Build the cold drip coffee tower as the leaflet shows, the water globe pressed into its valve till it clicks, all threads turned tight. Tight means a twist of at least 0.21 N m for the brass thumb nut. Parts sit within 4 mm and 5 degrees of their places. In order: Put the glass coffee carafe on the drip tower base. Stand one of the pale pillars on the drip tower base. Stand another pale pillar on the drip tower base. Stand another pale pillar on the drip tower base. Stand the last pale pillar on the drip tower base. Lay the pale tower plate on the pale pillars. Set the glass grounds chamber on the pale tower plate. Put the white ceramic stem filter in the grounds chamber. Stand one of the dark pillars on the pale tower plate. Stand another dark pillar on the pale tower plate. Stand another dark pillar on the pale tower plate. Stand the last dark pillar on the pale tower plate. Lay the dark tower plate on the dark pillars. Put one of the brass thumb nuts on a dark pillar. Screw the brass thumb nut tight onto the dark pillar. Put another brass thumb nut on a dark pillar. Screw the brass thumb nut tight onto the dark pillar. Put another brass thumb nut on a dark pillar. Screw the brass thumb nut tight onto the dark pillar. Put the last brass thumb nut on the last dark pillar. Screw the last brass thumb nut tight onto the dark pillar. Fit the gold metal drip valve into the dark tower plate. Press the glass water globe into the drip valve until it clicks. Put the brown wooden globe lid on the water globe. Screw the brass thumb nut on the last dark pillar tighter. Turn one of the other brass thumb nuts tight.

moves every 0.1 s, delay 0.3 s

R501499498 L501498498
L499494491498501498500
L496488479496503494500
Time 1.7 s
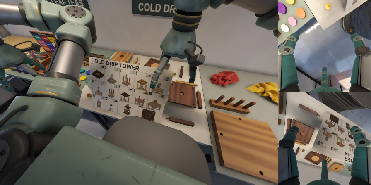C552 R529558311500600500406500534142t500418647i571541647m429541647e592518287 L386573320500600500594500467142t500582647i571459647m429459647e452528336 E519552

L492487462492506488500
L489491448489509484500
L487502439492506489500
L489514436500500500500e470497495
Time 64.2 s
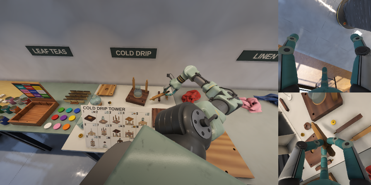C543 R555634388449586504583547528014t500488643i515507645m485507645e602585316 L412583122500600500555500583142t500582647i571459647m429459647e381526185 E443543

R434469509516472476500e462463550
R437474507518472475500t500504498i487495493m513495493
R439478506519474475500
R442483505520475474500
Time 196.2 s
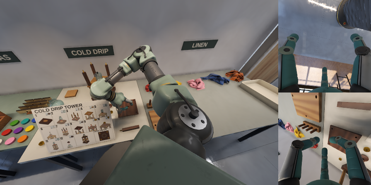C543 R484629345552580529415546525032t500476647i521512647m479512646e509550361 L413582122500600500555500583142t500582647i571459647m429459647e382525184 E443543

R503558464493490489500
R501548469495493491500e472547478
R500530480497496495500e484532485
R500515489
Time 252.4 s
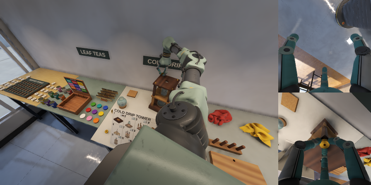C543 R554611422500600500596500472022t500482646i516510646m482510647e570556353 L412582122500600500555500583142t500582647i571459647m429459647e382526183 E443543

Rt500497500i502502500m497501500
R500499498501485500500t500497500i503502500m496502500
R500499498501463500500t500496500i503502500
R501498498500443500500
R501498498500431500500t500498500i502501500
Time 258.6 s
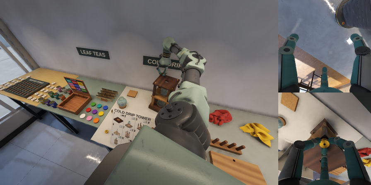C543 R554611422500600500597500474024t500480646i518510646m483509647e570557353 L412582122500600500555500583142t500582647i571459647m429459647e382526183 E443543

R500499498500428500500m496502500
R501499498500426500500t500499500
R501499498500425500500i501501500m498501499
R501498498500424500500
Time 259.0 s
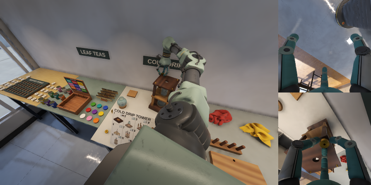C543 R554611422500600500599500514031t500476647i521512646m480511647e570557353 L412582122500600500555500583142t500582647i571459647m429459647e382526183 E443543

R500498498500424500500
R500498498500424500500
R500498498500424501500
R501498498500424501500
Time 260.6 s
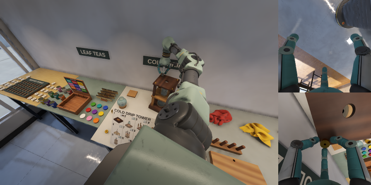C543 R554611422501600499407500463035t500475647i522513646m478512646e569558354 L412582122500600500555500583142t500582647i571459647m429459647e382526183 E443543

Rt500505500i496498500m504498500
Rt500505500i499499500m500501500
R501499498500502501500t500502498i497497498m504498498
R501499498501524501500t500505497i493494496m508496496
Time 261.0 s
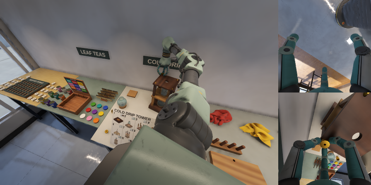C543 R554611422501600500459500409026t500480647i518511646m481511646e569559353 L412582122500600500555500583142t500582647i571459647m429459647e382526183 E443543

R501499498501548500500t500508495i489492494m512493494
R501498498500565500500i489494495m510494495
R500498498500573500500
R500498498500575500500t500507497
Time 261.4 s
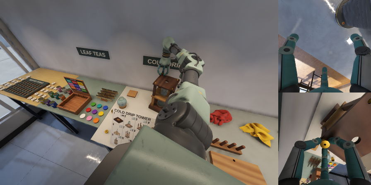C543 R554611422500600500462500408023t500482646i517510646m482511646e569559353 L412582122500600500555500583142t500582647i571459647m429459647e382526183 E443543

R500498497500576500500m508493496
R500498497500576500500
R501498497500576500500
R501498498500576500500
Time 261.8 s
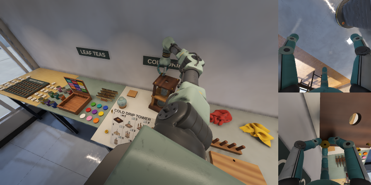C543 R554611422500600500409500459022t500482646i517509646m483511646e569558353 L412582122500600500555500583142t500582647i571459647m429459647e381526183 E443543

R501498498500577500500
R500498498500577500500
R500498498500577500500t500508497i489496495
R500498498500576500500
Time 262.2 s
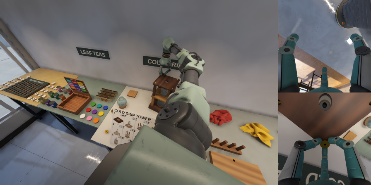C543 R554611422500600499409500541022t500482646i517509646m483510646e569558353 L412582122500600500555500583142t500582647i571459647m429459647e382526183 E443543

R501498498501576500500
R501498498500576500500
R501498498500577500500
R500498498500577500500
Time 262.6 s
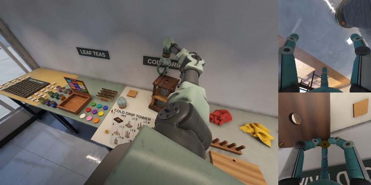C543 R554611422500600499471501596022t500482646i517510646m483510646e569558353 L412582122500600500555500583142t500582647i571459647m429459647e382526183 E443543

R500498498500577500500
R501498498500576500500
R501498498500576500500
R501498498500576500500
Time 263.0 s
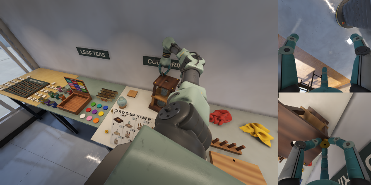C543 R554611422499600500553501585022t500482646i517510646m483510646e569558353 L412582122500600500555500583142t500582647i571459647m429459647e382526183 E443543

R500498498500573499500
R500498498500553499500
R500498498501530500500
R501498497501512500500
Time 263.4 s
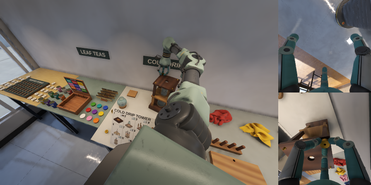C543 R554611422499600500599501516022t500482646i517510646m483510646e569557353 L412582122500600500555500583142t500582647i571459647m429459647e382526183 E443543

R501498497
hold
hold
R500498498500499500500t500504498i494498498m504497498
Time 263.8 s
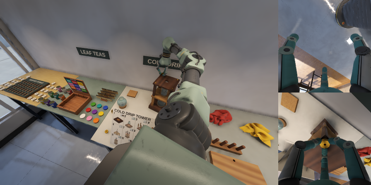C543 R554611422500600500596500471022t500482646i517510646m483510646e570557353 L412582122500600500555500583142t500582647i571459647m429459647e382526183 E443543

R500498498500498500500t500499500i499500500m501500500
R500498498500497500500t500498500i501501500m499501500
R501498498500494500500t500497500i502501500m498501500
R501498498500475500500t500497500i503502500m497502500
R501499498500453500500t500497500i503502500m497502500
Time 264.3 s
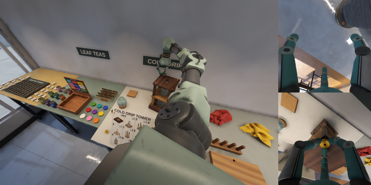C543 R554611422500600500596500471023t500482646i517510646m482510646e570557353 L412582122500600500555500583142t500582647i571459647m429459647e382526183 E443543

R500499498500436500500t500497500i502501500m499501500
R500499498500428500500t500497500i502501500m499500500
R500498498500425500500m499500500
R500498498500424500500
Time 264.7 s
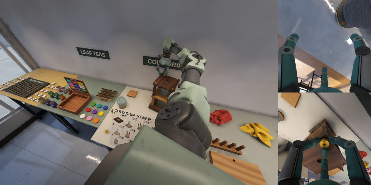C543 R554611422500600500600500493030t500478646i520512646m479512646e570557353 L412582122500600500555500583142t500582647i571459647m429459647e382526183 E443543

R501498498500423500500
R501498498500423500500
R501498498500424500500
R500499498500424500500
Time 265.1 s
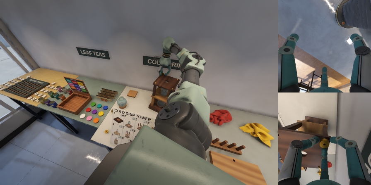C543 R554611422500600500574500568034t500475647i521513646m478512646e569557353 L412582122500600500555500583142t500582647i571459647m429459647e382526183 E443543

R500499498500424500500
R500499498500423500500
R501498498500424500500
R501498498500424500500
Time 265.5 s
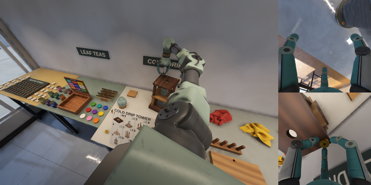C543 R554611422500600500497500600034t500475647i522513647m478512646e569558353 L412582122500600500555500583142t500582647i571459647m429459647e382526183 E443543

R501499497500424500500e500500500
R500499497500423500500
R500498498500423500500
R500498498500424500500
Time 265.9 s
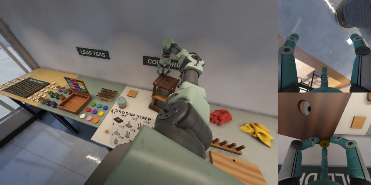C543 R554611422500600500423500564034t500475647i522513647m478512646e569559354 L412582122500600500555500583142t500582647i571459647m429459647e382526183 E443543

R500498498500424500500
R501499498500424500500t500504500i497498500m503499500
R500498498500423500500t500505500i496497500m504498500
R500498498500427500500t500505500
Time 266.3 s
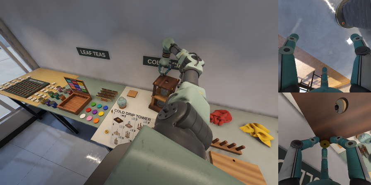C543 R554611422500600500401500484034t500475647i522513647m478512646e569559354 L412583122500600500555500583142t500582647i571459647m429459647e381526183 E443543

R500498497500448500500t500505500i496497500m504498500
Rt500505500i496497500m504498500
Rt500501500i499500500m501500500
R501499498500502500500t500503498i495497497m504498498
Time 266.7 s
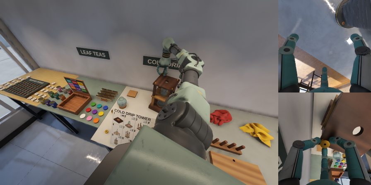C543 R554611422501600500447500415027t500479647i519511647m481511646e569559354 L412583122500600500555500583142t500582647i571459647m429459647e381526183 E443543

R501499498500524500500t500506496i491495495m509495495
R501499498500547500500t500509496i489493494m511494494
R501498498501564500500
R500498498501572500500
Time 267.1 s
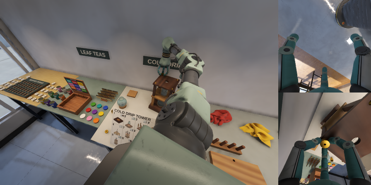C543 R554611422501600500468500405024t500481647i517510647m482510647e569559353 L412583122500600500555500583142t500582647i571459647m429459647e381526183 E443543

R500498497501575500500t500507497
R500498497500576500500m509494496
R501498497500577500500
R501498498500577500500
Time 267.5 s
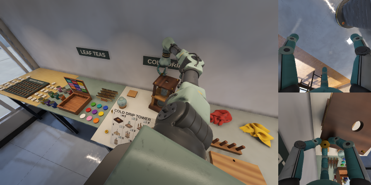C543 R554611422501600500420500440022t500482646i517509646m484510646e569559353 L412583122500600500555500583142t500582647i571459647m429459647e381526183 E443543

R500498498500577500500
R500498498500576500500
R500498498501576500500
R501498498501576500500
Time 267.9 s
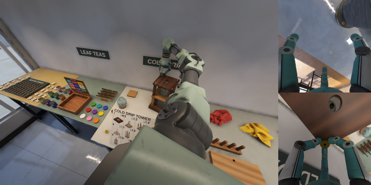C543 R554611422500600499402501520022t500482646i517509646m484510646e569559353 L412583122500600500555500583142t500582647i571459647m429459647e381526183 E443543

R501498498501577500500
R501498498500577500500
R501498498500577500500
R501498498500576500500i488495495
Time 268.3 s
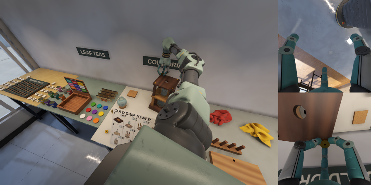C543 R554611422500600500450500587022t500482646i517509646m484510646e569558353 L412583122500600500555500583142t500582647i571459647m429459647e381526183 E443543

R500498498500576500500
R500498498501576500500
R500498498501577500500
R501498497501577500500
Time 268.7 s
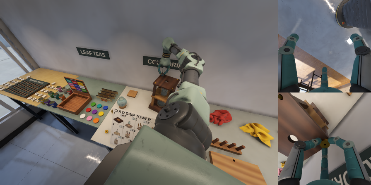C543 R554611422500600499533501594022t500482646i517509646m484509646e569558353 L412583122500600500555500583142t500582647i571459647m429459647e381526183 E443543

R501498498500577500500
R501498498500572500500
R500498498500552500500
R500498498500530500500
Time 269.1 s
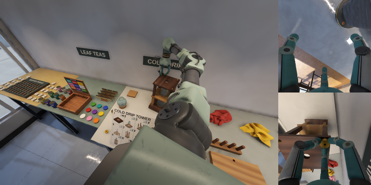C543 R554611422500600500593500537022t500482646i517509646m483509646e570557353 L412583122500600500555500583142t500582647i571459647m429459647e381526183 E443543

hold
hold
hold
hold
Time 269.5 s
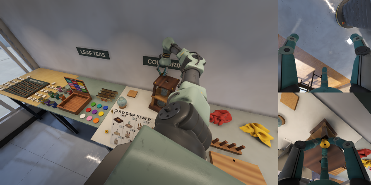C543 R554611422500600500597500474022t500482646i517510646m483509646e570557353 L412583122500600500555500583142t500582647i571459647m429459647e381526183 E443543

R501498497501499500500t500504499i494497498m505497498
R501498497501498500500t500501500i499500500m501500500
R501498497500497500500t500498500i501501500m499501500
R500498498500494500500t500497500i502501500m498501500
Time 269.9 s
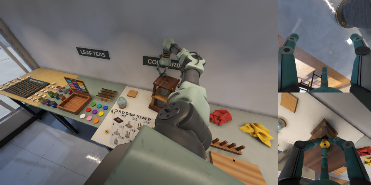C543 R554611422500600500596500471022t500482646i517510646m483509646e569557353 L412583122500600500555500583142t500582647i571459647m429459647e381526183 E443543

R500499498500475500500t500496499i503502499m497502499
R500499498500453500500i503502500m497502500
R501499498500436500500t500498500
R501498498500428500500t500498500
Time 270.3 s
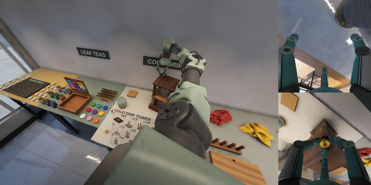C543 R554611422500600500597500475027t500479647i519511647m481510646e570557353 L412583122500600500555500583142t500582647i571459647m429459647e381526183 E443543

R501498498500426500500
R500498498500425500500t500498500m499501500
R500498498500424500500
R500498498500424500500
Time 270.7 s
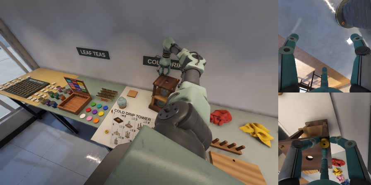C543 R554611422500600500591500542032t500476646i521512647m479512646e570557353 L412583122500600500555500583142t500582647i571459647m429459647e381526183 E443543

R500498498500424500500
R501499498500424500500i501501500
R501499498500424500500
R501499498500425500500
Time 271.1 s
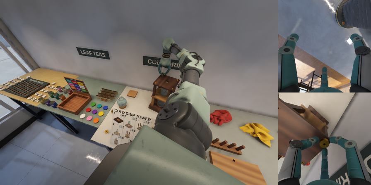C543 R554611422500600500529500596034t500475646i521512647m478513646e569558353 L412583122500600500555500583142t500582647i571459647m429459647e381526183 E443543

R500498498500425500500
R500498498500425500500
R500499497500424500500
R501499497500424500500t500503500i496498500m503498500
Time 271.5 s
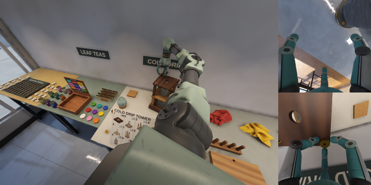C543 R554611422500600500448500585035t500474646i522513647m478513646e569558353 L412583122500600500555500583142t500582647i571459647m429459647e381526183 E443543

R501498497500424500500t500504501i495497500
R501498498500428500500m504498501
R500498498500448500500t500504500i495497500m504498500
Rt500506500i495497500m504498500
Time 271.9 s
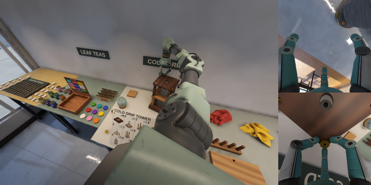C543 R554611422500600499402500518032t500476646i521512647m479512646e569559353 L412583122500600500555500583142t500582647i571459647m429459647e382526183 E443543

R500498498500490500500t500506500i498498500m505497500
R501498498500495500500t500502499i496497498m504498499
R501498498500481500500t500506496i490493494m510494494
R501498498500463500500t500509495i486491492m513493492
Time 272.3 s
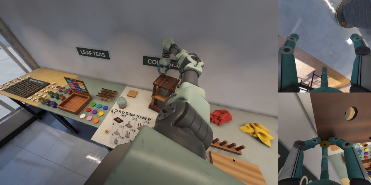C543 R554611422500600499407500464024t500480647i517510648m482510647e568560354 L412583122500600500555500583142t500582647i571459647m429459647e381526183 E443543

R501498498500448500500i487493493m512493493
R500497497501444500500m512494494
R500497497501457500500t500510496i486492493m513494494
Rt500509496i488493494m512495495
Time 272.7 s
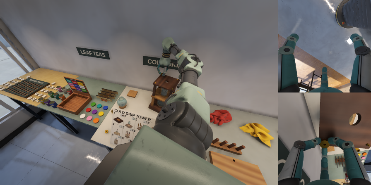C543 R554611422501600499418500442022t500481646i516509647m483509646e568560354 L412583122500600500555500583142t500582647i571459647m429459647e381526183 E443543

R500498497500495500500
R501500498500507500500m512495494
R501501498500512500500
R501501498500513500500
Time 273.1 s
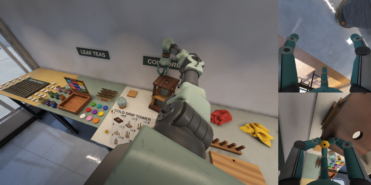C543 R554611422501600500451500413022t500481646i516510647m483509647e569559353 L412583122500600500555500583142t500582647i571459647m429459647e381526183 E443543

R500501497500516500500
R500501497500523500500
R500501498500539500500t500509496i485494493m512492494
R501501498500556500500t500511495i483494492m514490493
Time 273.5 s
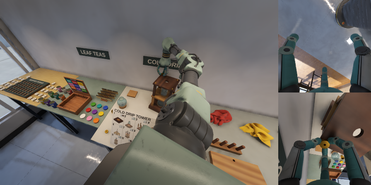C543 R554612422501600500441500419022t500481646i516509647m484510646e569560354 L412583122500600500555500583142t500582647i571459647m429459647e382526183 E443543

R501501498500568500500t500512495i482493491m515489492
R501500498500573500500i482494491
R500500498500575500500
R500501498500575500500i482494491
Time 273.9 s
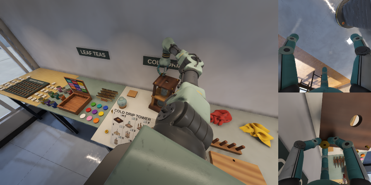C543 R554612422501600500412500453021t500482646i516508646m484511646e569560354 L412583122500600500555500583142t500582647i571459647m429459647e381526184 E443543

R500501498500576500500
R501501498500576500500
R501500498500576500500
R501501499500575500500
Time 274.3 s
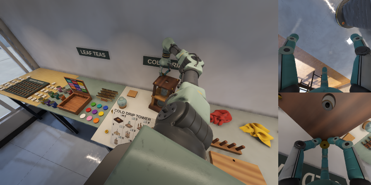C543 R554612422500600499405500533021t500482646i516508646m484510646e569559354 L412583122500600500555500583142t500582647i571459647m429459647e382526184 E443543

R501501499500575500500
R501501499500576500500
R501500498500576500500i482495491m515489491
R501500498500572500500
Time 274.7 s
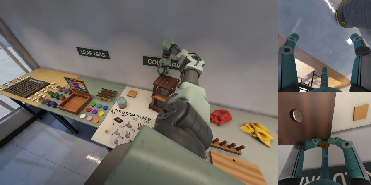C543 R554612422500600500461500592021t500482646i516508646m484510646e569559354 L412583122500600500555500583142t500582647i571459647m429459647e382526184 E443543

R501500498500552500500
R501500498500530500500
hold
hold
